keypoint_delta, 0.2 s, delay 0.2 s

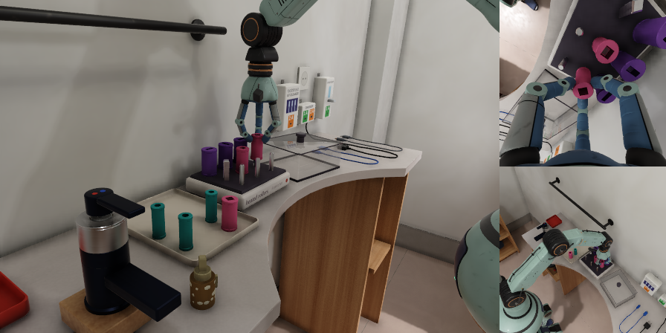R 29 222 870, 1 100 0, -83 1 55, 27, tips 0 -21 146, 19 11 146, -18 10 146. Base. Camera 350, 1 33 94, 100 -4 0

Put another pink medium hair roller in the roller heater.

R501520499487500509512500493t500512495i486491493m515491492 B500500500
